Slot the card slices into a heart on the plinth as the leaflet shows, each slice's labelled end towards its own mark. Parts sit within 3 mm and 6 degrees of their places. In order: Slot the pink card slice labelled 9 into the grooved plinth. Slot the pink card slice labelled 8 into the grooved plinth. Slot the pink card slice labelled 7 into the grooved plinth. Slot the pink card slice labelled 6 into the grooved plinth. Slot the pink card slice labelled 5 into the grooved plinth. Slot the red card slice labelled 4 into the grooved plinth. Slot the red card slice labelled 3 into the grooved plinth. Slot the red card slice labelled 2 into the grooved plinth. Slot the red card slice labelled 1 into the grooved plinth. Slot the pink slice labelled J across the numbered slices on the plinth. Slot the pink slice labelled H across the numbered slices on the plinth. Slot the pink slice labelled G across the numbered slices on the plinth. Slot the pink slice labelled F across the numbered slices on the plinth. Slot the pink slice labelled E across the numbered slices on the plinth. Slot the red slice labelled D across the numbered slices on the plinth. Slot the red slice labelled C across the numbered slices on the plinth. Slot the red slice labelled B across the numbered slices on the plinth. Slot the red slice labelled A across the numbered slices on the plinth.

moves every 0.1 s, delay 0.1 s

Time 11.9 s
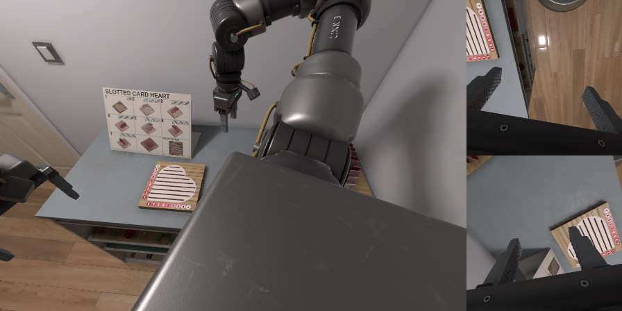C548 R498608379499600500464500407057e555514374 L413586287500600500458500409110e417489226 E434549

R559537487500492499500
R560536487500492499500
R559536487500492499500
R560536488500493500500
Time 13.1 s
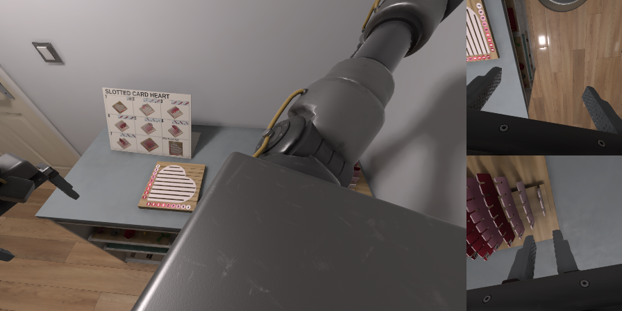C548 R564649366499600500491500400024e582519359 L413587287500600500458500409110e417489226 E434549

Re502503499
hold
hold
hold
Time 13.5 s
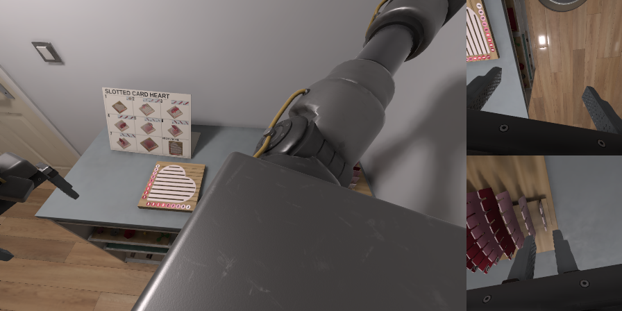C548 R568651365499600500491500400024e583521359 L413586287500600500458500409110e417489226 E434549

R501510500
R502522500
R502535500
R502540501
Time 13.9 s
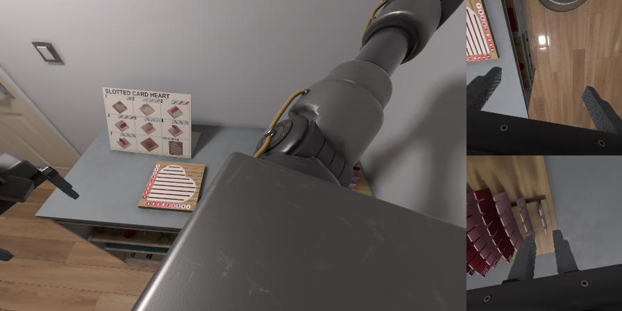C548 R568655366499600500491500400024e583524361 L413586287500600500459500409110e417489226 E434549

R501537501
R500527500
R500513499
R500504499
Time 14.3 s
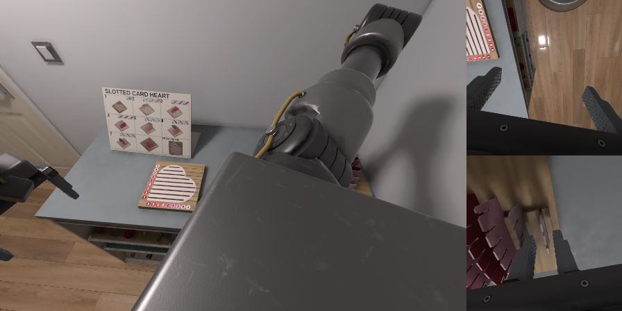C549 R569669365499600499491499400024e578537368 L413586286500600500458500409110e417489226 E434549

hold
R500500499500500500476
hold
hold
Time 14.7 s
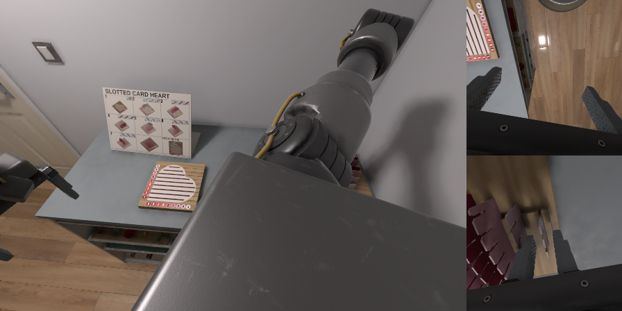C548 R569670366499600500491500400024e577538369 L413586287500600500459500409110e417489226 E434549

hold
hold
hold
R500489500
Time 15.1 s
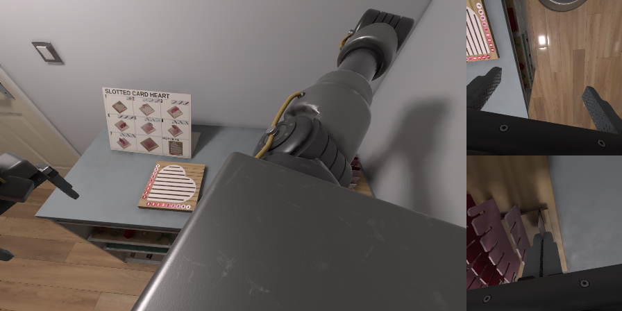C548 R569670366499600500491500400001e577538369 L413586287500600500459500409110e417489226 E434549

R500476500e512478486
R500459499e518463476
R497449499
R482450502
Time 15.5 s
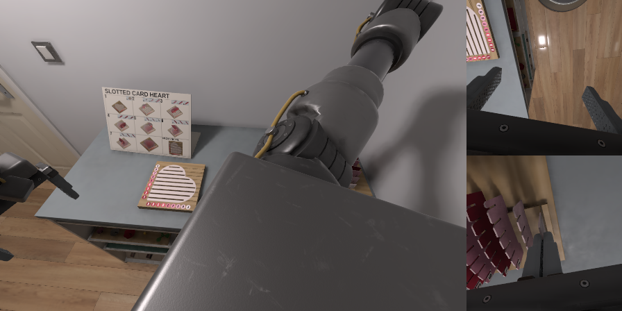C549 R569659365500600500491500400001e581530364 L413586287500600500458500409110e417489226 E434549

R462461506
R443479509
R434494512
R428502512
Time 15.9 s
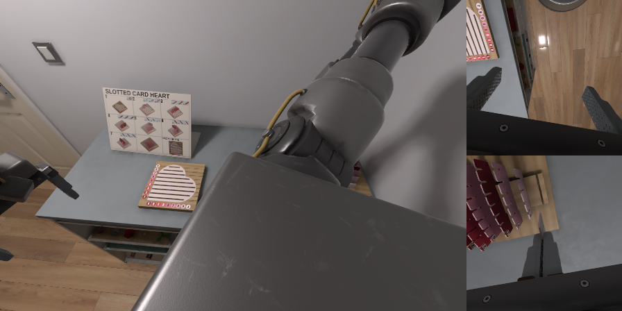C548 R553646368500600500491500400001e581519361 L413586287500600500459500409110e417489227 E434549

R429503512
R429503510e473542530
R429503510e470549529
R430502511e467555526
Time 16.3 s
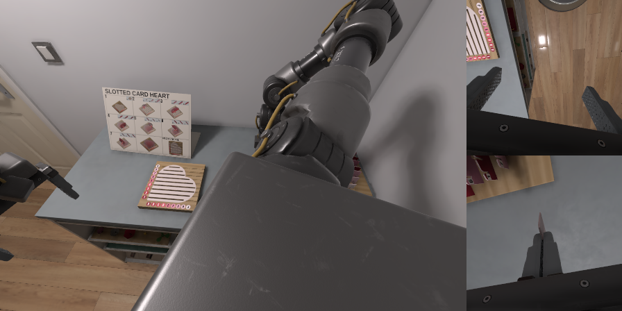C548 R526647372500600499491499400001e570531372 L413586287500600500459500409110e417489226 E434549

R429503511
R429503512
R430503511
R430503510
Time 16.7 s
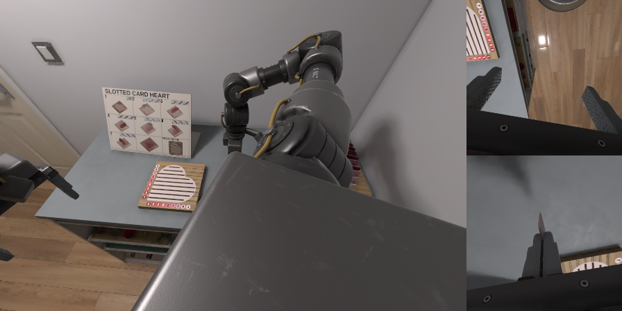C549 R498648377499600499491499400001e556552382 L413586287500600500458500409110e417489226 E434549

R430503509e435533511
R431503510e432517508
R430502511e429504505
R430503510e429496501
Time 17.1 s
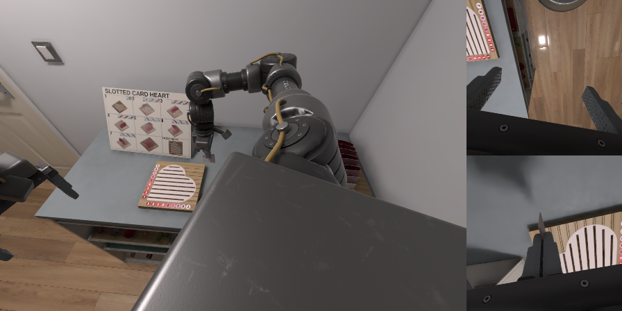C548 R470649381500600499491499400001e532566386 L413586287500600500459500409110e418489226 E434549

R431503511e429489497
R433502511e431484493
R438502510e434483489
R450502508e448486487
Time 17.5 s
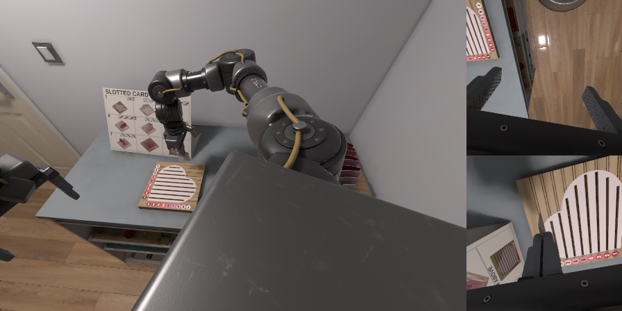C548 R444650385500600499491499400001e504563385 L413587287500600500459500409110e417489226 E434549

R465501506e461491489
R482501504e481494493
hold
hold
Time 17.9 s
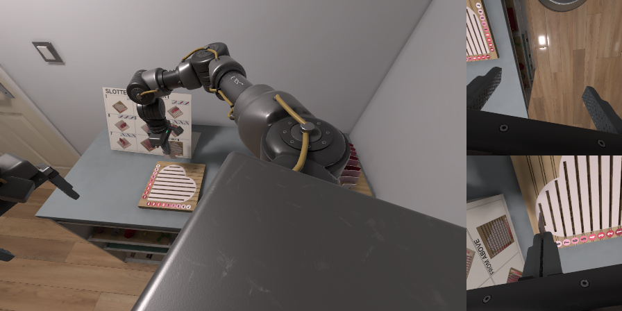C548 R431651387500600499491499400001e487559381 L413587287500600500458500409110e418489226 E434549

hold
hold
R498508500500500497500
R497516500500500494500
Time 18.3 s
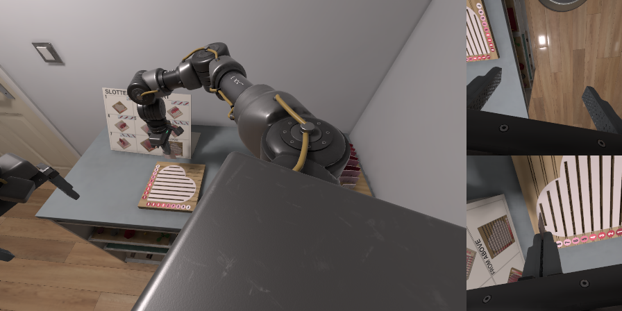C548 R431651387500600499491499400001e487559381 L413587287500600500459500409110e417489226 E434549

R498526500499500492500e468509485
R500530501499500492500
R501528501499500494500
R501521500
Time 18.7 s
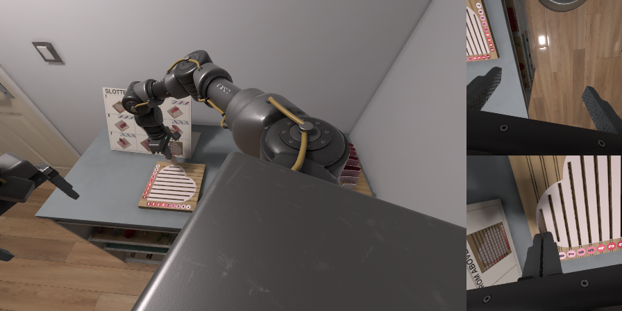C548 R431661388510599498491499400001e477562376 L413586287500600500458500409110e418489226 E434549

R500511500
hold
hold
hold
